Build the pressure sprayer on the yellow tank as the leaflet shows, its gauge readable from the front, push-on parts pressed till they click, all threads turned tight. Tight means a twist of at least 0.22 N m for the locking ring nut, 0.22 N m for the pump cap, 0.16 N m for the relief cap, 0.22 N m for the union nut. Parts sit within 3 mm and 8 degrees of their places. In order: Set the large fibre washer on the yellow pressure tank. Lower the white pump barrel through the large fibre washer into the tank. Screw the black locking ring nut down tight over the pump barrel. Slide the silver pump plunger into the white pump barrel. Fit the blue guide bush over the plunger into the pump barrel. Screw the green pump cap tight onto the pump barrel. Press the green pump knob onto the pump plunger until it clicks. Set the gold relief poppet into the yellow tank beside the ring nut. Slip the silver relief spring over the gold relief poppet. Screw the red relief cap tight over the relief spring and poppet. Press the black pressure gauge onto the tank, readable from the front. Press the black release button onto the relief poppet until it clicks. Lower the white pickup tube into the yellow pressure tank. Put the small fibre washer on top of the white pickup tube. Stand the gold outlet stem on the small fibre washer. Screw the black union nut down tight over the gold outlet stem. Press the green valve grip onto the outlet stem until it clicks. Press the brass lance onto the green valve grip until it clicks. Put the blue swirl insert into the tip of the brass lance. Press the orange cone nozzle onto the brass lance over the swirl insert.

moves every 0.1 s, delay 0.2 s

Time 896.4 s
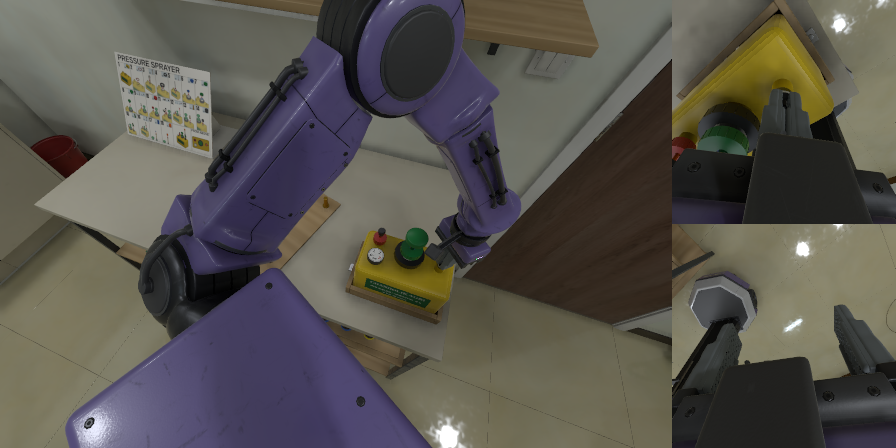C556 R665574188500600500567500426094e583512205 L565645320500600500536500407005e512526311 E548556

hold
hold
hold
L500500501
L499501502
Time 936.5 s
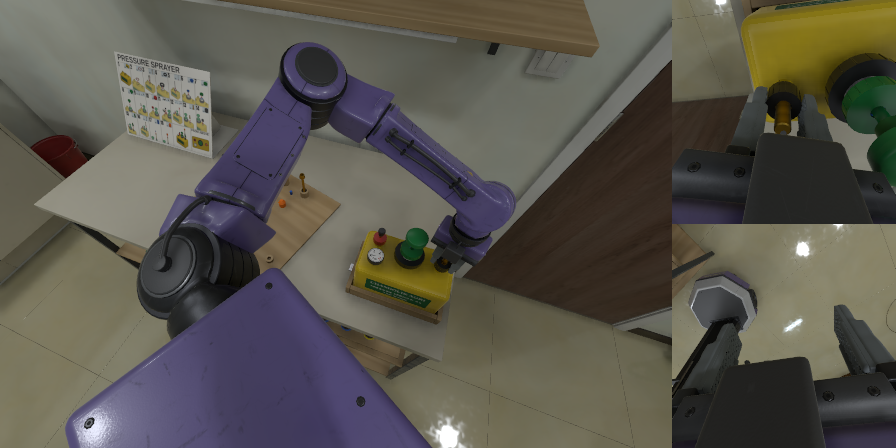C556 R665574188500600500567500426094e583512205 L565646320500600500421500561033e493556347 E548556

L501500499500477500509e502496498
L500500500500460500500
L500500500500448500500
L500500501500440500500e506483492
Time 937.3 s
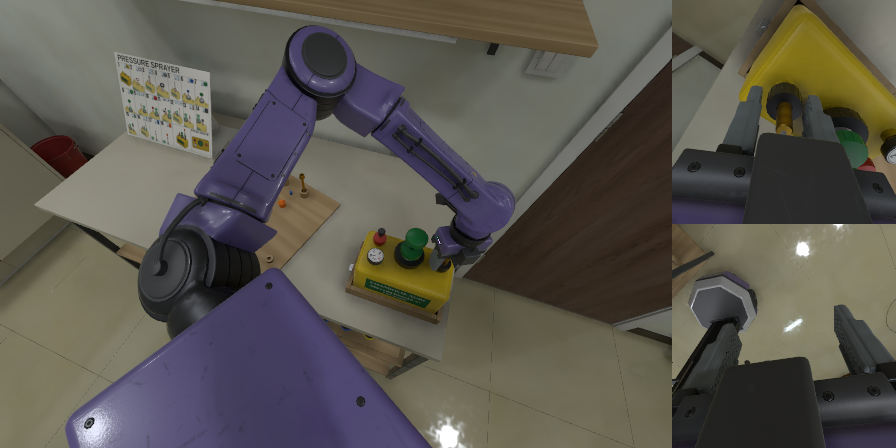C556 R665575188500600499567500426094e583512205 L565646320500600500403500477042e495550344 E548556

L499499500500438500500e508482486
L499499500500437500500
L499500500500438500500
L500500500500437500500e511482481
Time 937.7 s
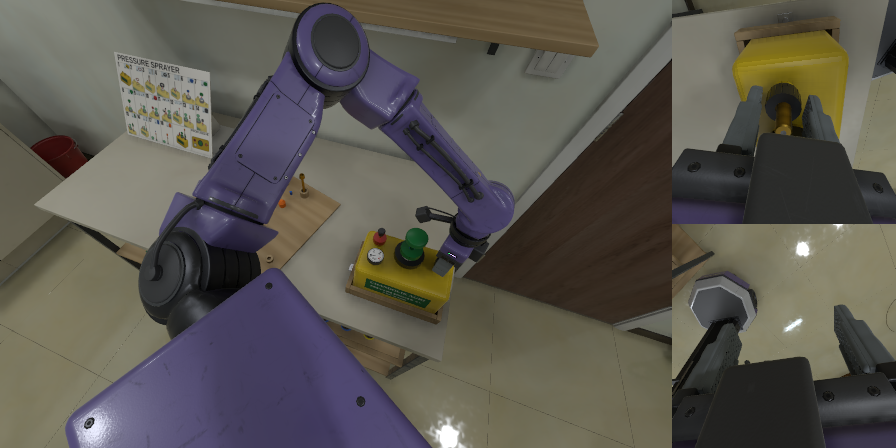C556 R665574188500600499567500426094e583512205 L565646320500600500446500416042e498543339 E548556

L500500500500438500500
L500500500499437500500
L500499500500438500500
L500499500500438500500e512485476
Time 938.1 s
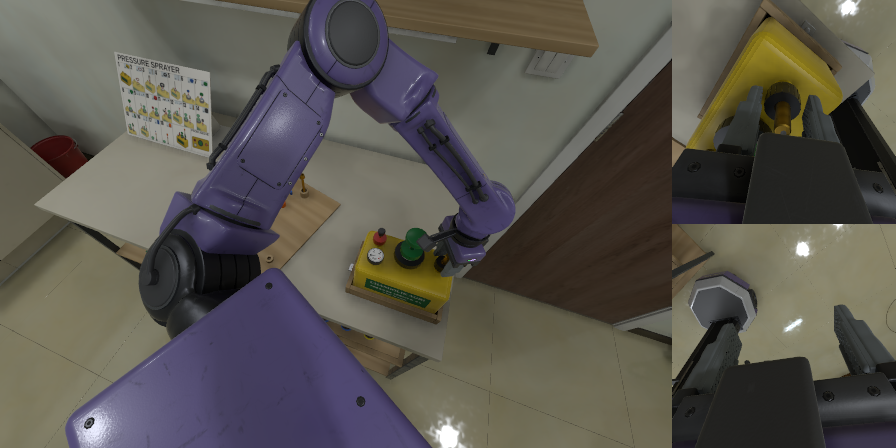C556 R665574188500600499567500426094e583512205 L565646320500600500520500402042e502536332 E548556

L500500500500438500500
L500500500500437500500
L500500500500437500500
L500500500500438500500e512490474
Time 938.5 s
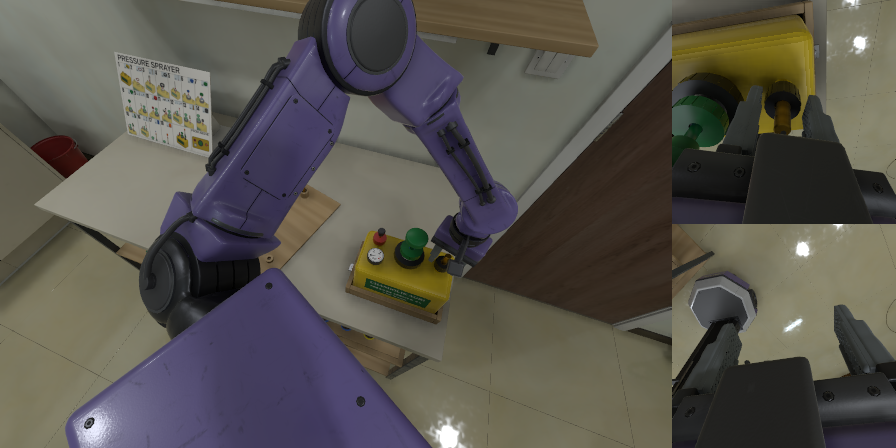C556 R665574188500600500567500426094e583512205 L565646320500600500583500444042e506530324 E548556

L500500500500440500500
L500500500500449500500
L500500500500460500500
L499500500500477500500
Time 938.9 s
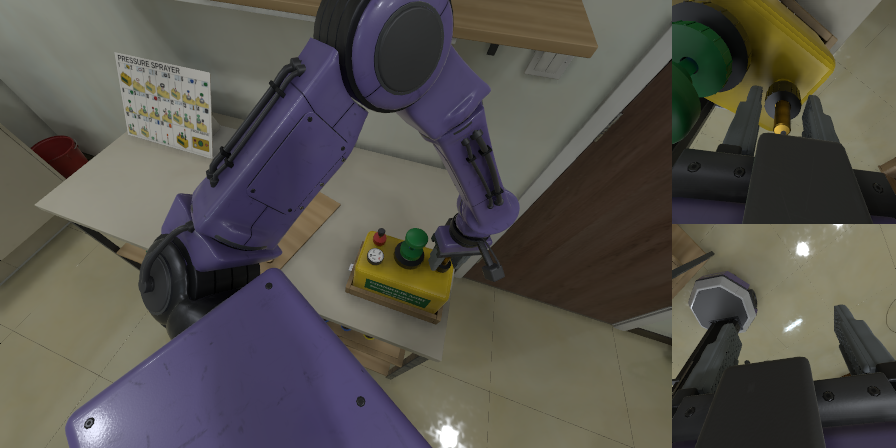C556 R665575188500600500567500426094e583512205 L565646320500600500599500516042e511527314 E548556

hold
hold
hold
L500500500500511500485
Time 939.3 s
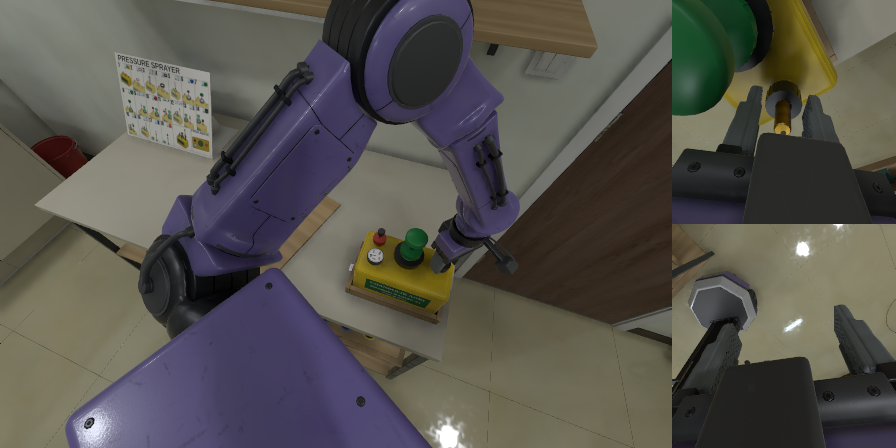C556 R665575188500600500567500426094e583512205 L565646320500600500590500543042e513526309 E548556

L500500500500524500500
L500500500500542500500e491505521
L500500500500556500500
L500500500500564500500
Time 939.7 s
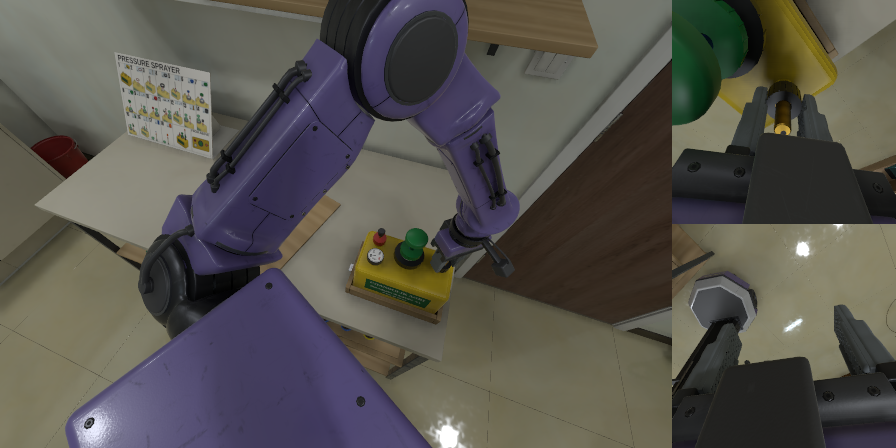C556 R665575188500600500567500426094e583512205 L565646320500600500596500527033e513526310 E548556

L500500500500566500500
L501500500499566500500e486513531
L501500500499566500500
L501500500499566500500e485518531
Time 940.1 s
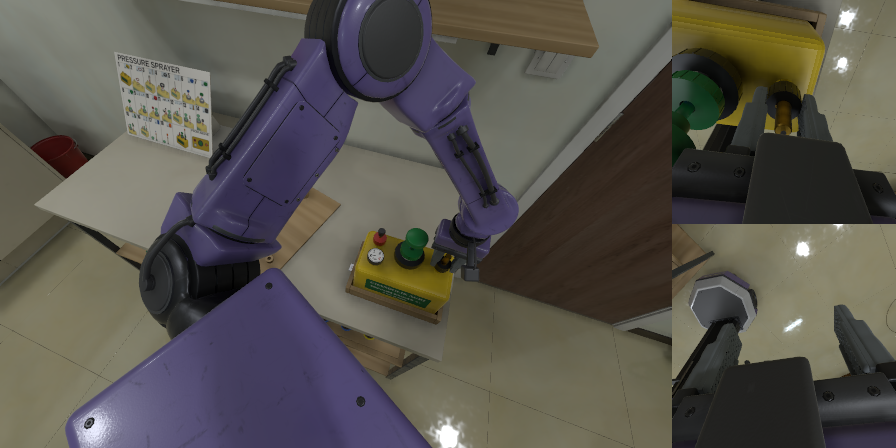C556 R665575188500600500567500426094e583512205 L565646320500600500588500452033e509529319 E548556

L501500500500566500500
L501500500500566500500e485520527
L501500499500566500500
L501500499500566500500
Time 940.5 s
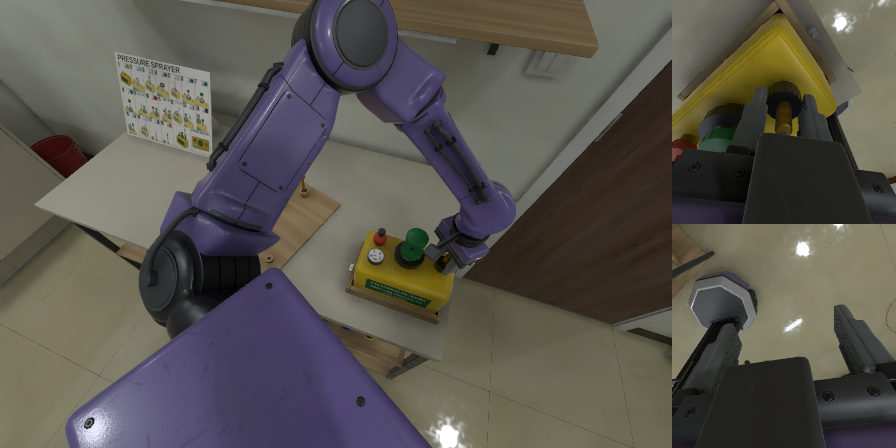C556 R665575188500600500567500426094e583512205 L565646320500600500525500403033e504534329 E548556

L501500499499566500500e488522521
L501500499499566500500
L501500499499566500500e489523518
L501500498500566500500
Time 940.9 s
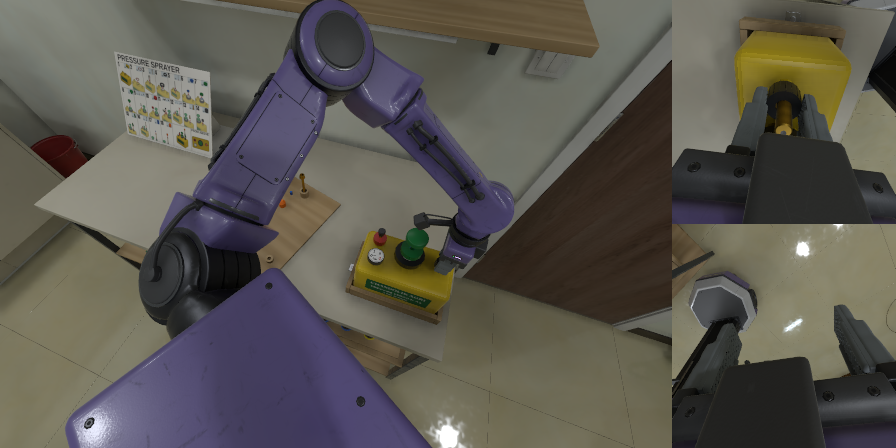C556 R665574188500600500567500426094e583512204 L565646320500600500447500415033e499541337 E548556

L501500498499566500500e491522514
L501500498499566500500
L501500498499567500500e491522512
L501500498500567500500
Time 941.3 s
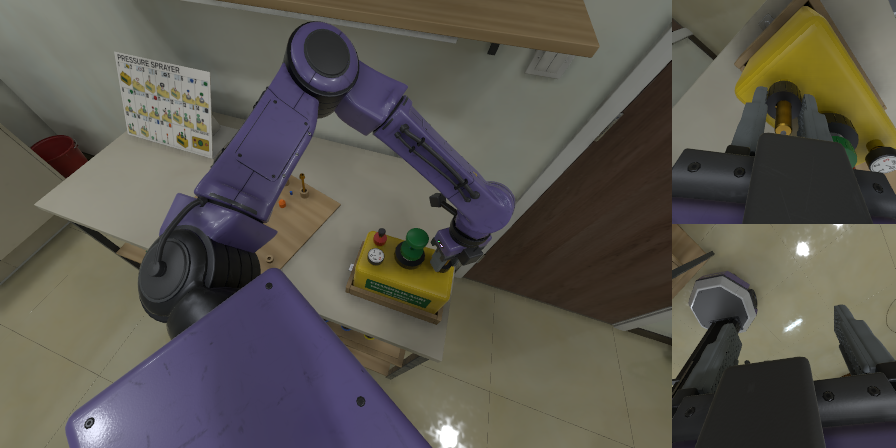C556 R665574188500600499567500426094e583512204 L565646321500600501402500480033e496548343 E548556

L500500498500566500500e493521509
L500499498500566500500
L500499498500564501500
L500499499500555501500e496515505
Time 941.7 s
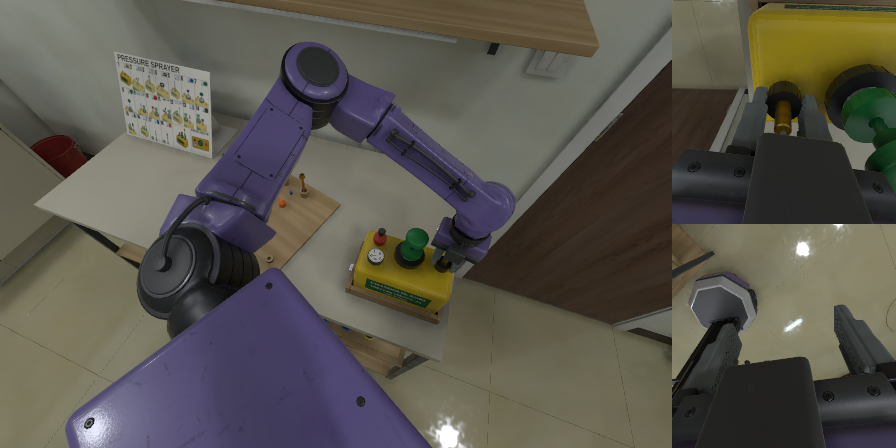C556 R665574188500600499567500426094e583512204 L565646321501600500418500558033e493555347 E548556

L500499499500543500500
L500499499500525500500
L500499499500512500500
hold
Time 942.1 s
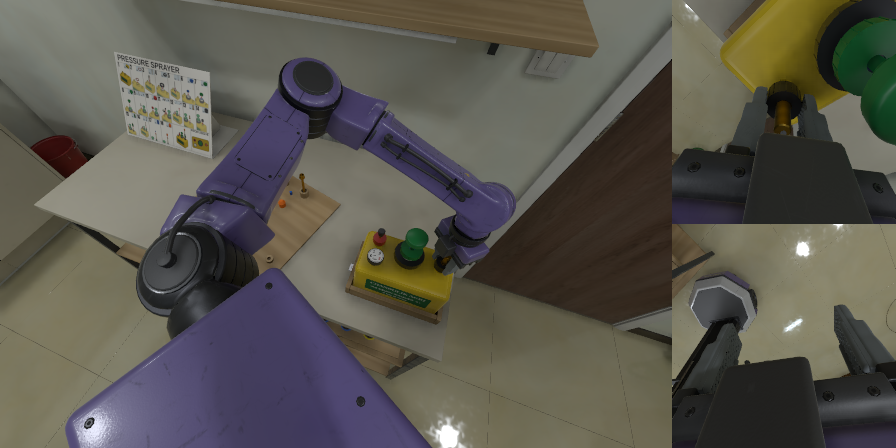C556 R665575188500600500567500426094e583512204 L565646320500600500469500595033e491561349 E548556

hold
hold
hold
L500499499500488500510
L500499499500475500509
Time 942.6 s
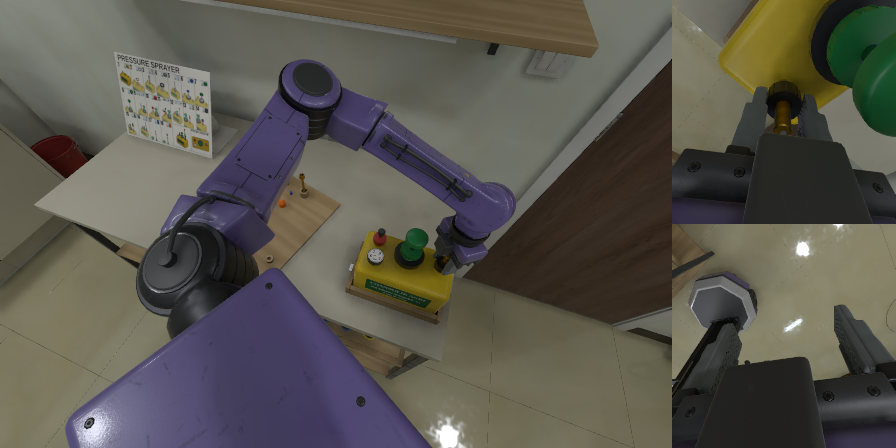C556 R665575188500600499567500426094e583512205 L565646320500600500475500597033e491562349 E548556

L500500499500458500500e503490497
L499500500500445500500
L500500500500437500500
L499500501500434500500e506483493
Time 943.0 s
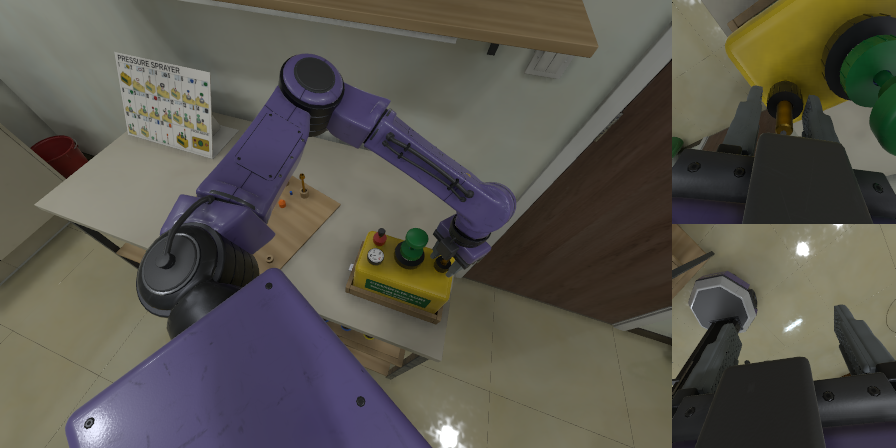C556 R665575188500600500567500426094e583512205 L565646320500600500444500583042e492560348 E548556

L500500501500434500500
L499500500500433500500
L500499500500433500500e507481490
L500499500500433500500
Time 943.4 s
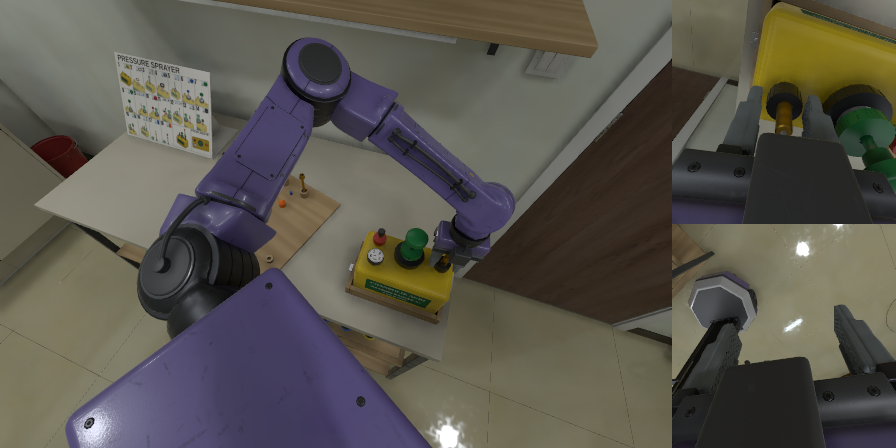C556 R665575188500600499567500426094e583512205 L565646320500600500401500517042e494554346 E548556

L500500500500434500500
L499500500500434500500e509480486
L499500500499434500500
L499499500499434500500
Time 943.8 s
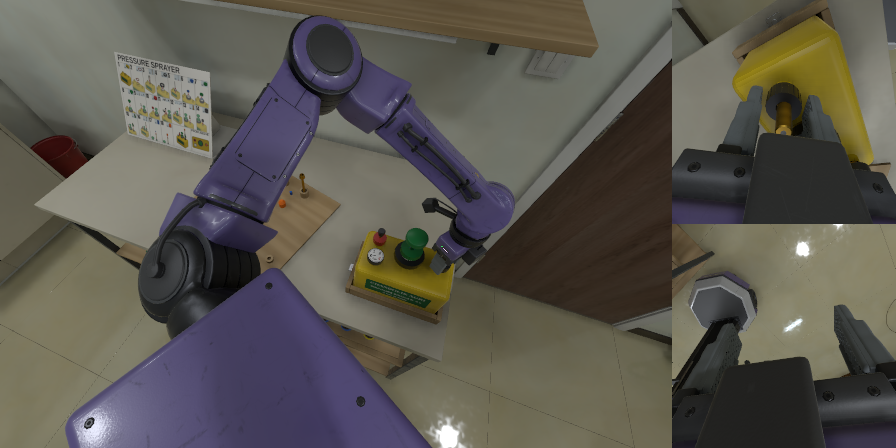C556 R665575188500600499567500426094e583512205 L565646320500600500421500439042e497547342 E548556

L500499500500434500500e511480481
L500499500500434500500
L500500500500433500500
L500500500500433500500e512481476
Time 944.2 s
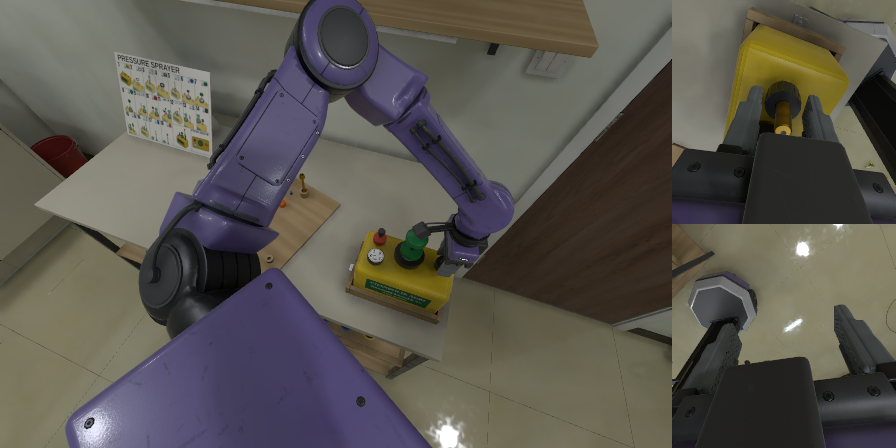C556 R665575188500600499567500426094e583512205 L565646320500600500490500401042e500539336 E548556

L500500500500434500500
L500499500500434500500
L499499500500434500500e513485473
L499499500500434500500
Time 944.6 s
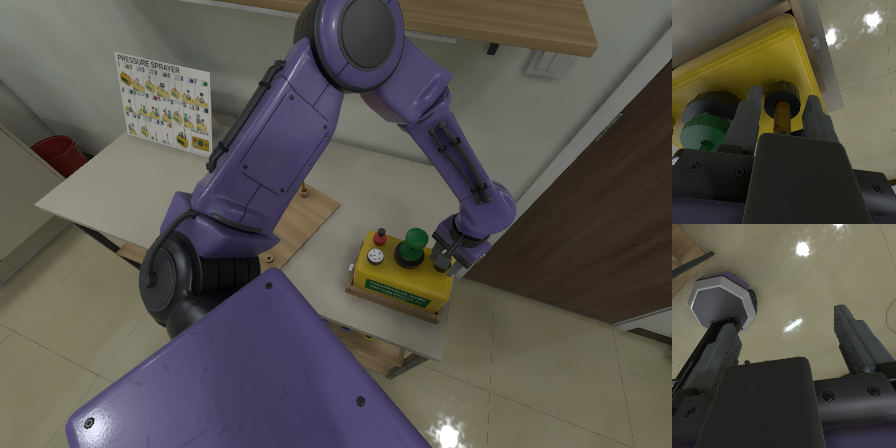C556 R665575188500600499567500426094e583512205 L565646320500600500566500425042e505533327 E548556

L499500500500434500500
L500500501500436500500
L500500500500445500500e509494477
L500499500500458500500
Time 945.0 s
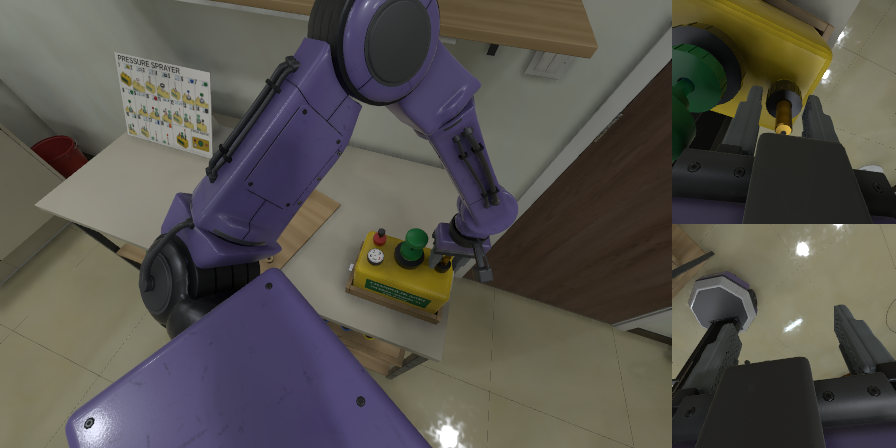C556 R665575188500600499567500426094e583512205 L564646320500600500600500497042e510528317 E548556

L499500500500475500500
hold
hold
L500500500
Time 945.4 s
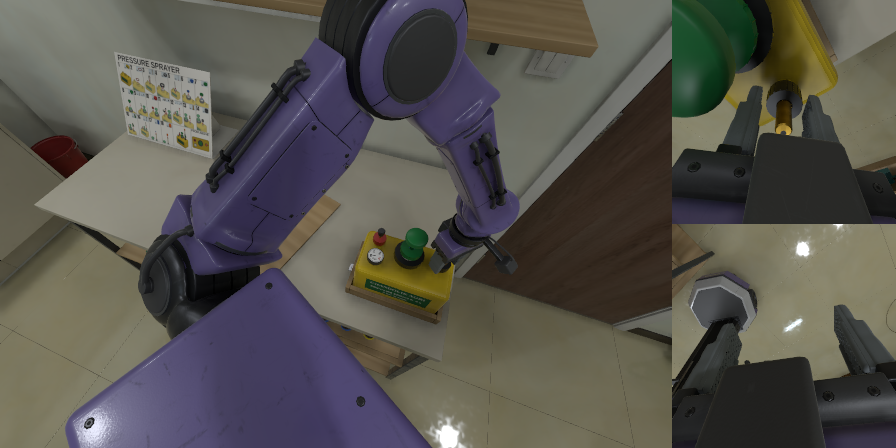C556 R665575188500600500567500426094e583512205 L565646320500600500590500544042e512526310 E548556

hold
L500500500500502500486
L500500500500511500500
L500500500500524500500
L500500500500542500500
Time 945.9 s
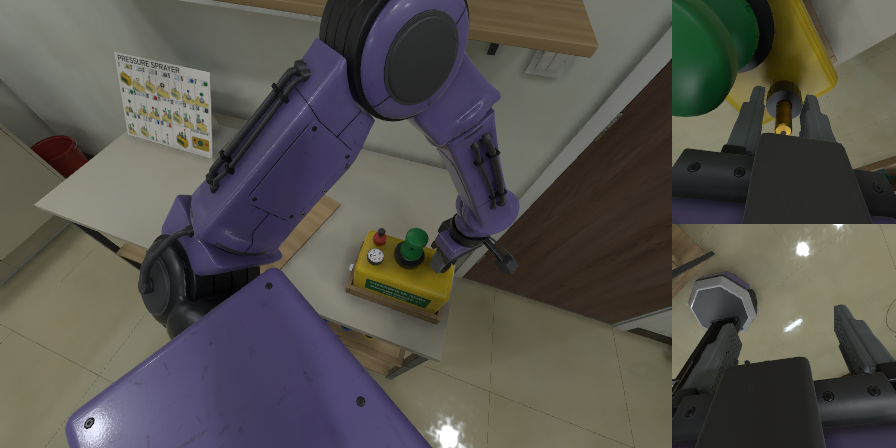C556 R665575188500600500567500426094e583512205 L565646320500600500590500543033e512526310 E548556

L500500500500555500500e489507526
L500500500500563500495
L500500500499566500500
L500500500499566500500
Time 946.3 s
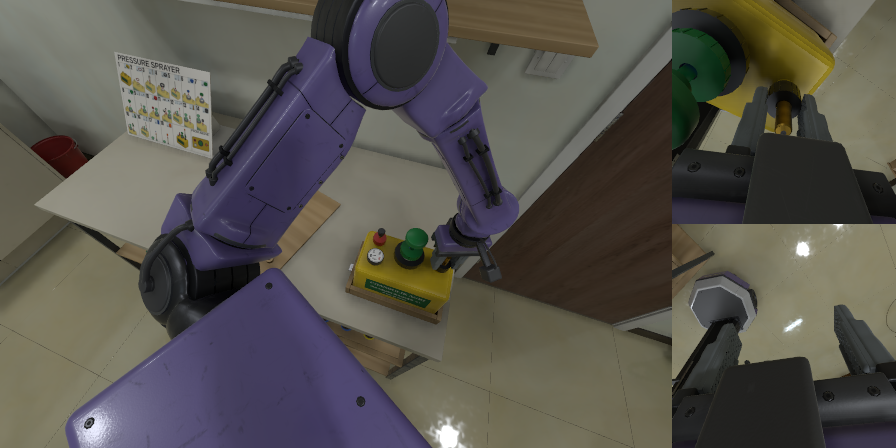C556 R665575188500600500567500426094e583512205 L565646320500600500600500492033e510527315 E548556

L500500500500566500500e486516530
L500500500500566500500
L501500499500566500500
L501501499500566500500e487521526
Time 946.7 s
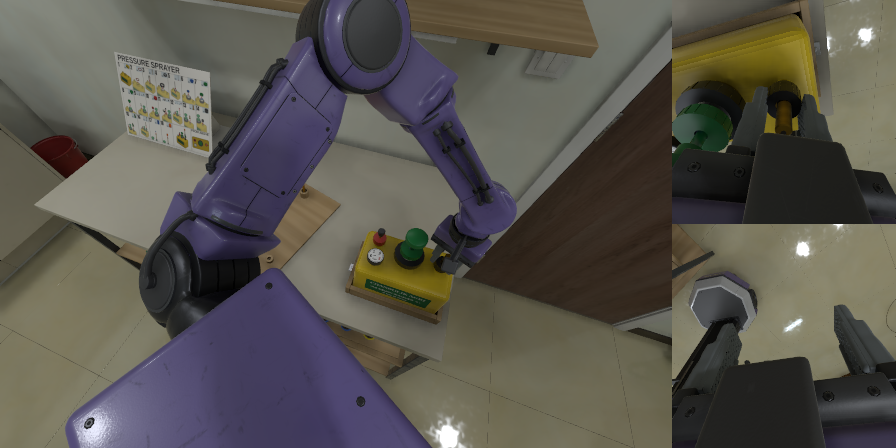C556 R665575188500600500567500426094e583512205 L564646320500600500563500422033e506531325 E548556

L501501499499567500500
L501501499499567500500
L501501499499566500500e489522520
L501501499499566500500
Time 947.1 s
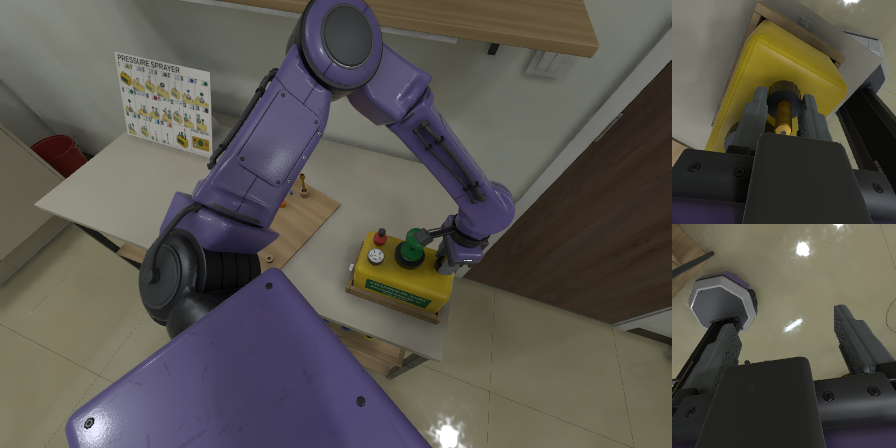C556 R665574188500600500567500426094e583512205 L565646320500600500486500401033e501538334 E548556

L501501499499566500500e490523517
L501501499499567500500
L501501499500567500500e491523514
L501501498500566500500
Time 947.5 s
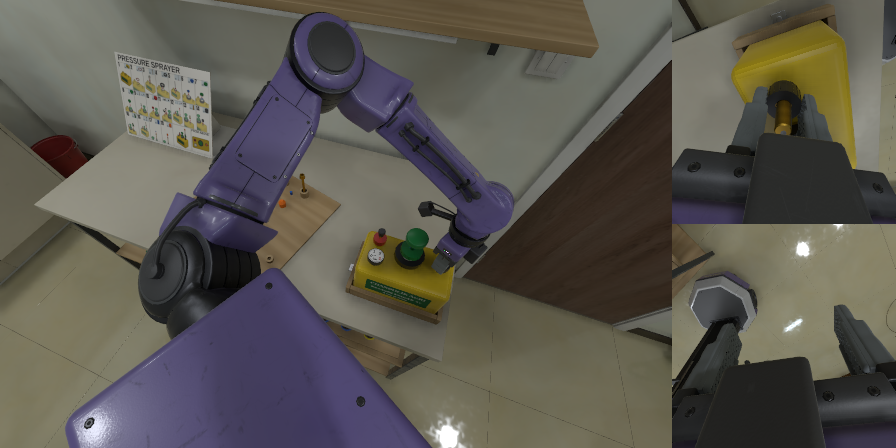C556 R665574188500600500567500426094e583512205 L565646320500600500418500443033e497545341 E548556

L501501498500566500500e493522511
L501501498500566500500
L501501498500567500500
L501501498500567501500e494519507
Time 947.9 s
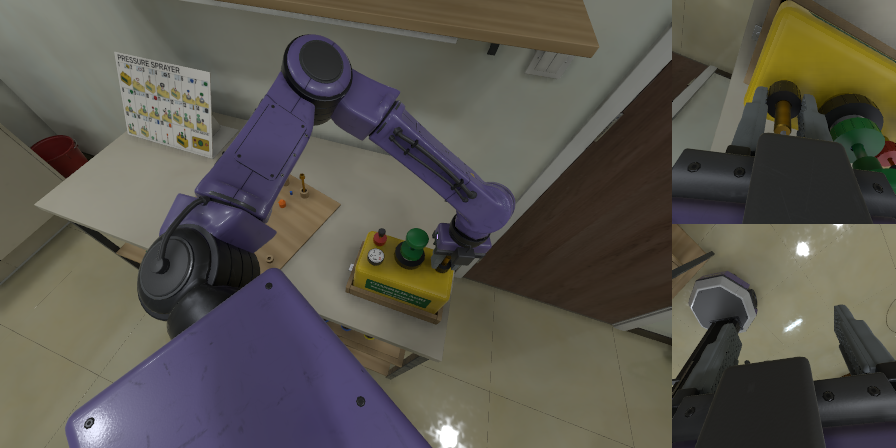C556 R665575188500600500567500426094e583512205 L565646320500600501402500521033e494553345 E548556

L500501498500565501500
L500501499500555501500
L500501499499542500500
L500501499500525500500
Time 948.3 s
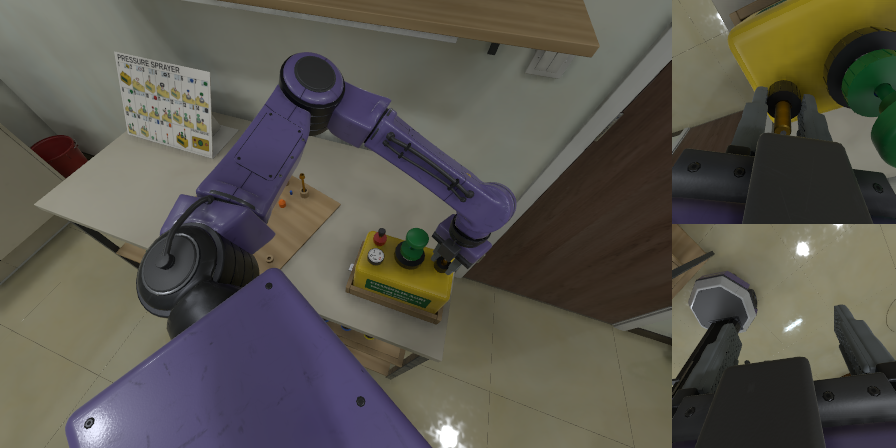C556 R665574188500600499567500426094e583512205 L565646320500600500447500585033e492559348 E548556

hold
hold
hold
L500501499499489500510e501502500
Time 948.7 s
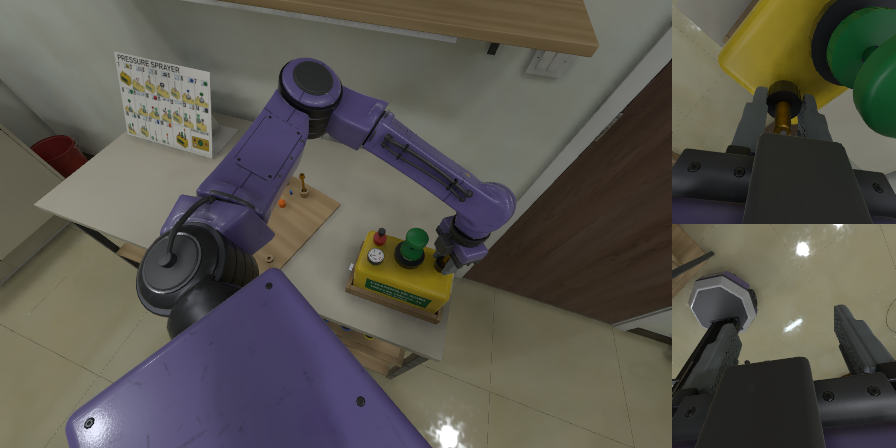C556 R665574188500600500567500426094e583512205 L565646320500600500474500597033e491561349 E548556

L500501499499475500509
L500501499500457500500
L500500499500444500500e505486495
L500499499500437500500
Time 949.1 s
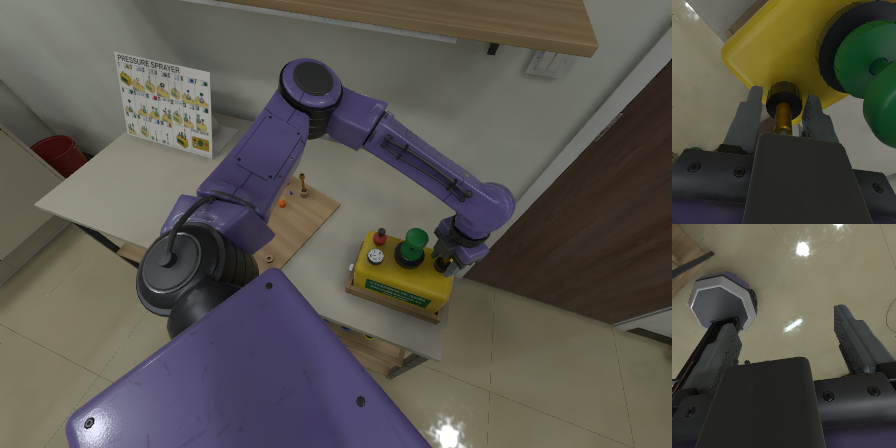C556 R665575188500600500567500426094e583512205 L565647320500600500458500591042e491562349 E548556

L500499500500434500500e505484494
L500499500500434500500
L500500500500433500500
L500500500500433500500e507481490
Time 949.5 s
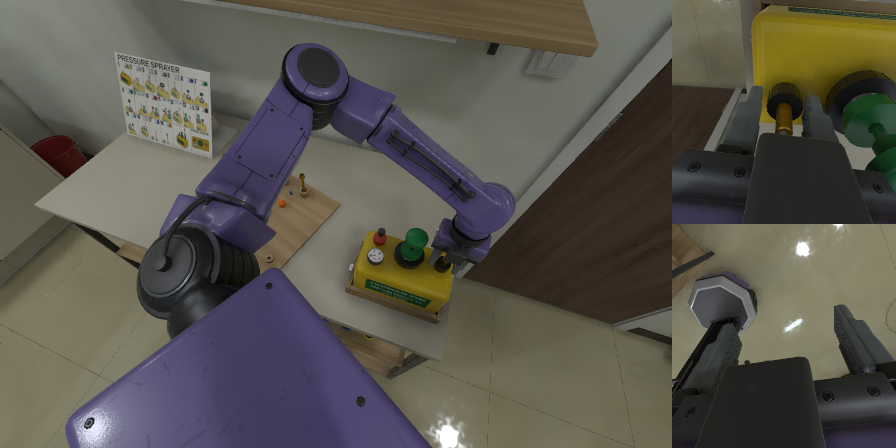C556 R665574188500600500567500426094e583512205 L565647320500600500407500536042e493556347 E548556

L500500500500433500500
L500499500500433500500
L499499500500433500500e508480487
L499499500500434500500
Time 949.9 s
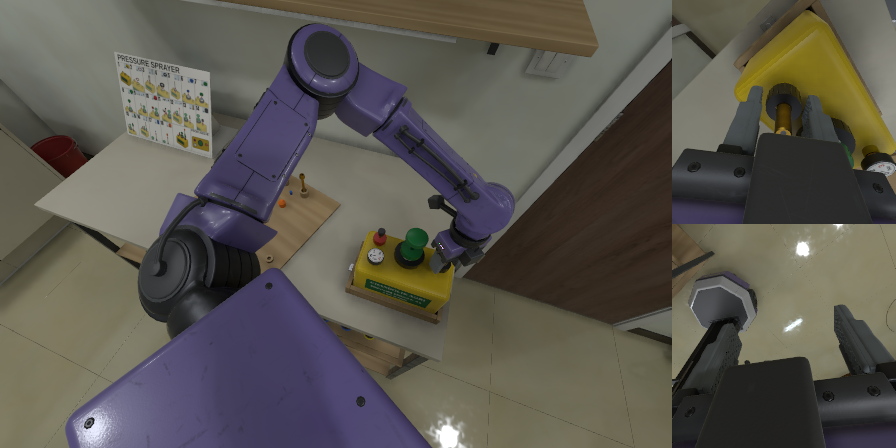C556 R665574188500600499567500426094e583512205 L565647320500600500410500456042e496549343 E548556

L499500500500434500500
L500500501500433500500e511480482
L500500500500433500500
L500499500500433500500
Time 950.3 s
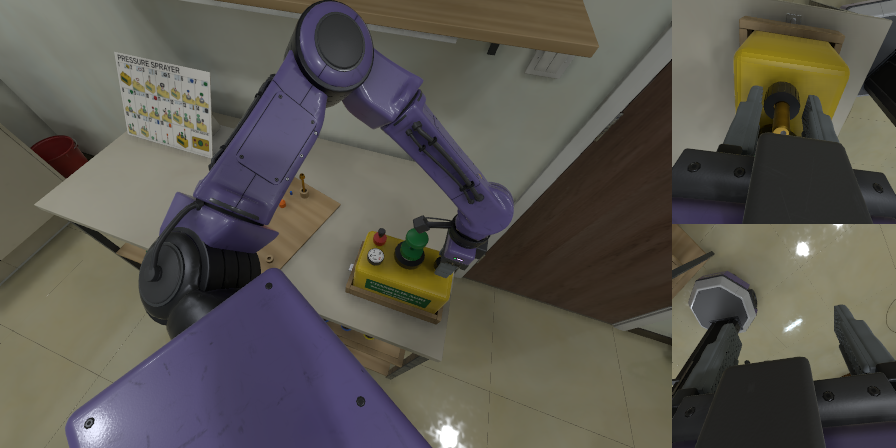C556 R665574188500600499567500426094e583512205 L565647320500600500471500404042e499542338 E548556

L500499500500434500500e512481476
L500499500500434500500
L500500500500434500500
L500500500500433500500e512485473
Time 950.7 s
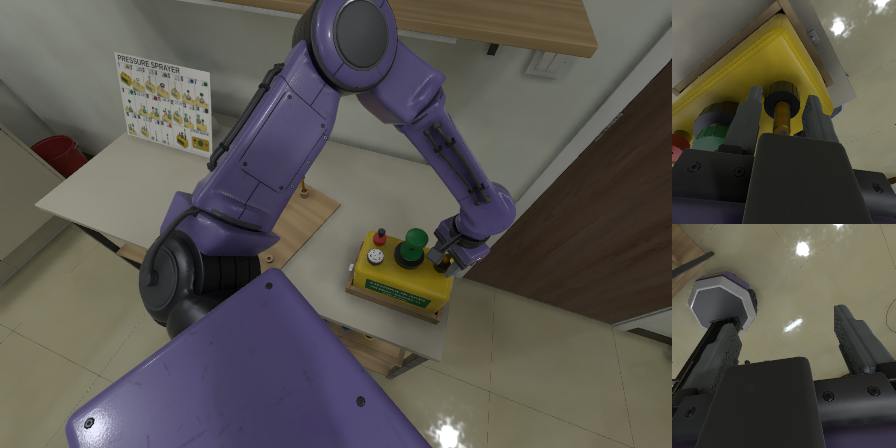C556 R665575188500600499567500426094e583512205 L565647320500600500550500414042e504535330 E548556

L500500500500433499500
L499499500500433499500
L499500500500436500500
L500499500500445500500e510494478
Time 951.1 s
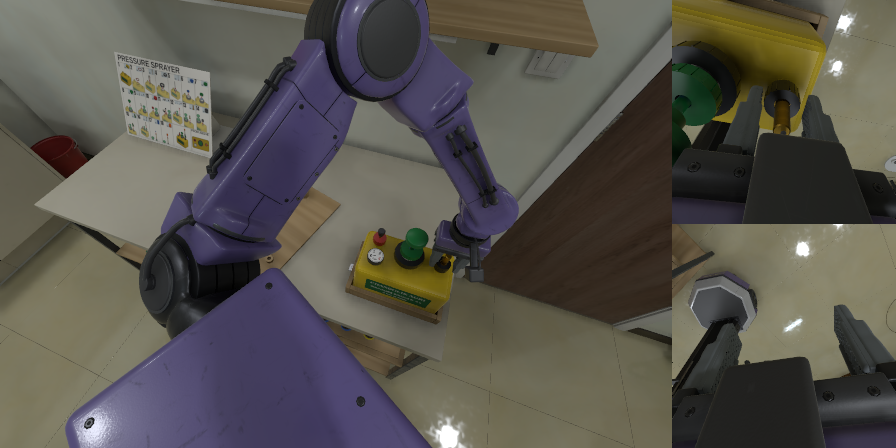C556 R665575188500600499567500426094e583512205 L565646320500600500598500479042e508529320 E548556

L500500500500458500500
L500500500500475500500
hold
hold
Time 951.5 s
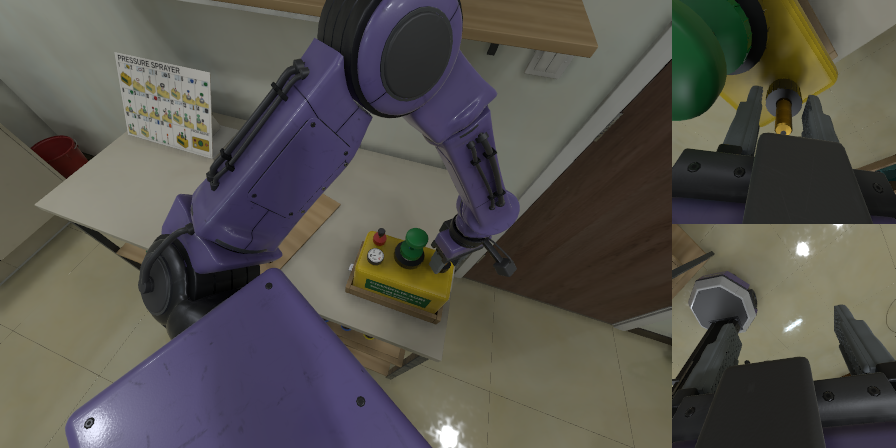C556 R665575188500600500567500426094e583512205 L565646320500600500591500541042e512526312 E548556

hold
L500500500500511500486
L500500500500524500500
L500500500500541500500
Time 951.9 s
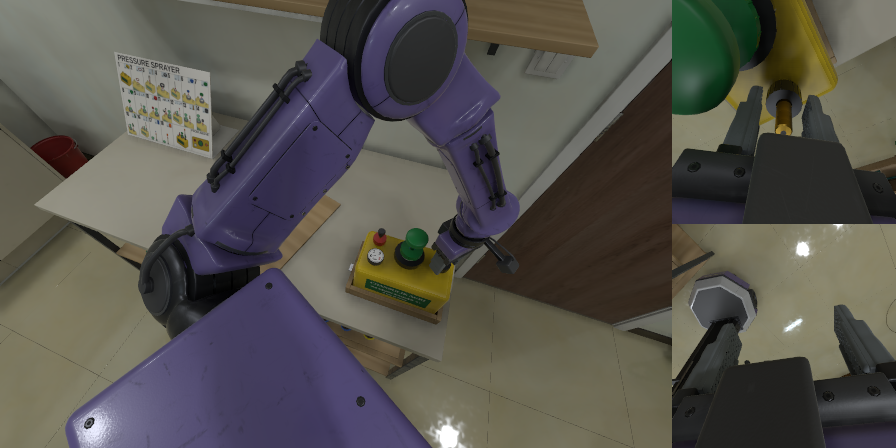C556 R665575188500600500567500426094e583512205 L565646320500600500589500546042e513526310 E548556

L499500500500553500500
L500500501500560500500e487509529
L500500501500562500500
L500500501499562500500
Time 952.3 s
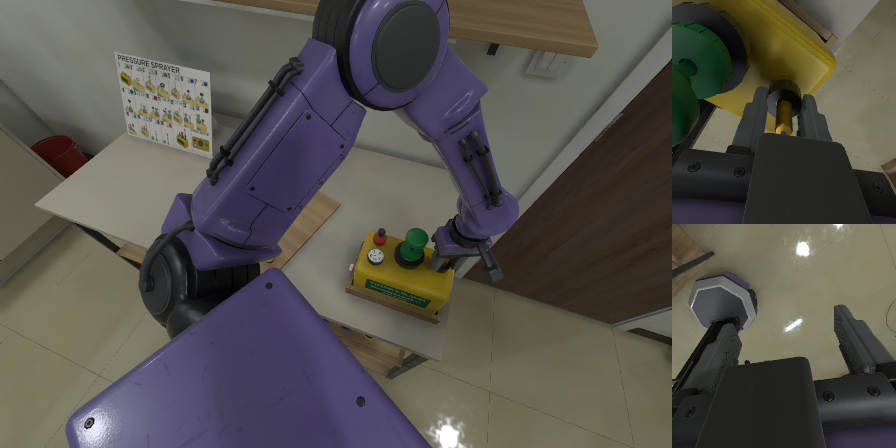C556 R665575188500600500567500426094e583512205 L565647320500600500600500496032e511527315 E548556

L500501500499563500500
L501501500500563500500e487517528
L501501500500563500500
L501501500500563500500
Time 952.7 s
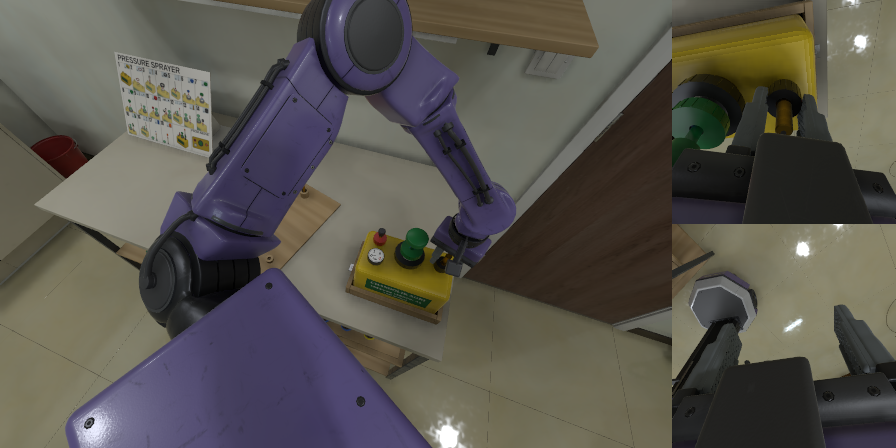C556 R665575188500600500567500426094e583512205 L565647320500600500569500428032e506531325 E548556

L501501499500563500500e488521523
L502501499500563500500
L502501499500563500500
L502501498500563500500e491522518
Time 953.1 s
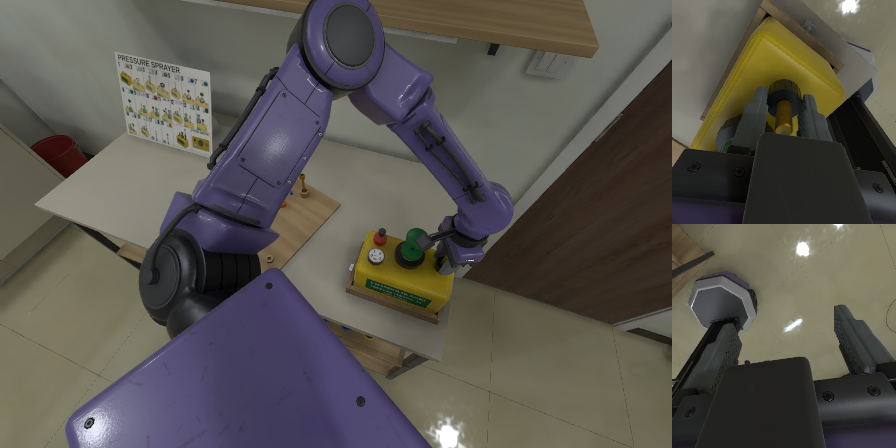C556 R665574188500600500567500426094e583512205 L565646320500600500499500400032e502537334 E548556

L502501498500563500500
L501501498499562500500
L501501498499561500500e492521513
L501501498499552500500
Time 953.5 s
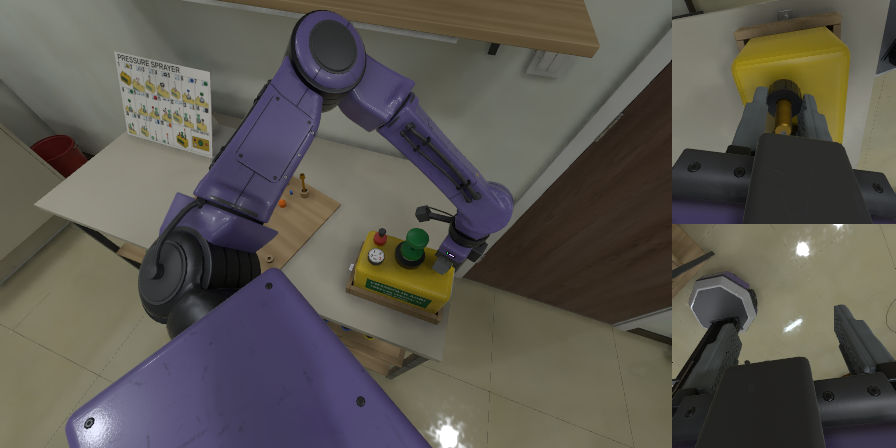C556 R665574188500600499567500426094e583512204 L565647321500600501429500430032e498545340 E548556

L501501497499540500500
L501501497499524500500
hold
hold
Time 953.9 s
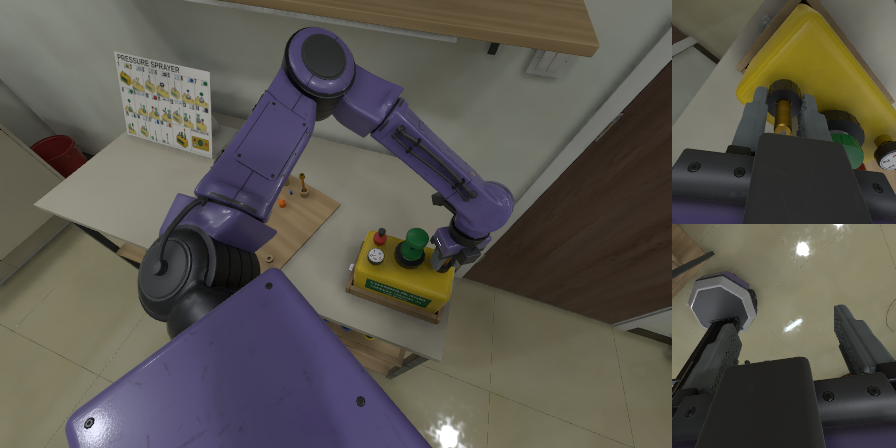C556 R665574188500600499567500426094e583512204 L565646321500600500402500482032e495550344 E548556

hold
L500501497499504500490
L500501497499509500500
L500501497499512500500
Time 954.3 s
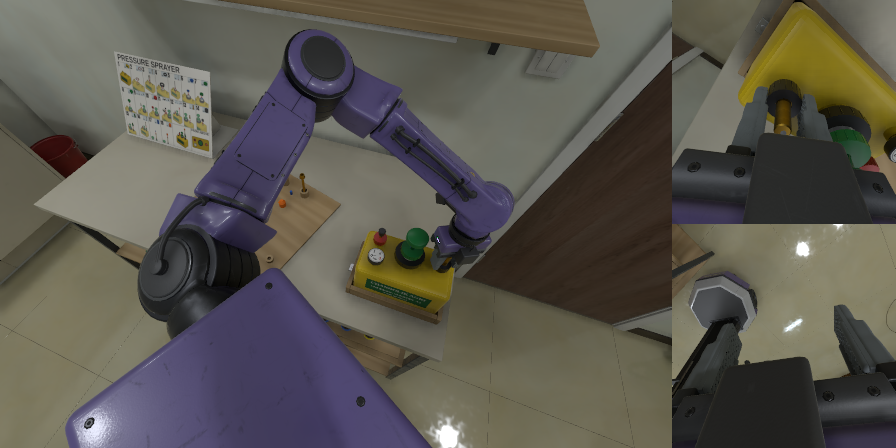C556 R665574188500600499567500426094e583512204 L565646321501600500401501488032e495551344 E548556

L500501497500513501500e499507503
L500501497500513501500
L500502497499513501500
L500502497499513501500
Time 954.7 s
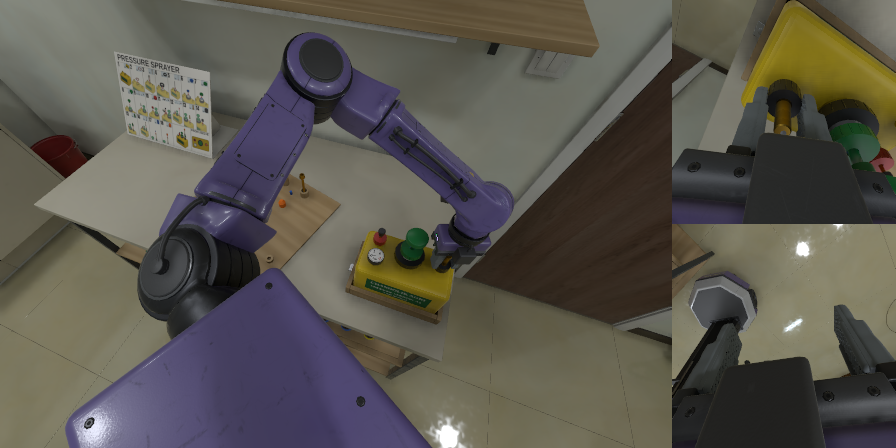C556 R665574188500600499567500426094e583512204 L565647321501600501400501503032e494552345 E548556

L500502497499513501500
L500502497499514501500
L500502497499514501500
L500502497499513501500
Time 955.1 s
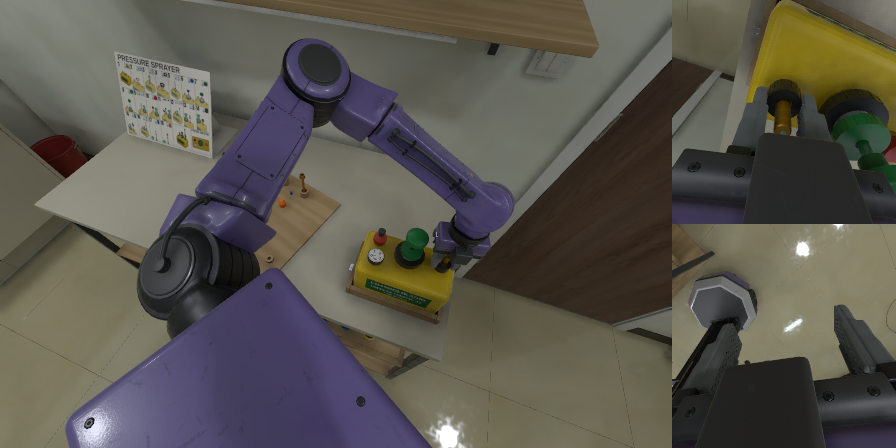C556 R665574188500600499567500426094e583512205 L565647321501600501402501520032e494554346 E548556

L500502497499513501500
L500502497499513501500
L500502497499514501500
L499502497499514501500
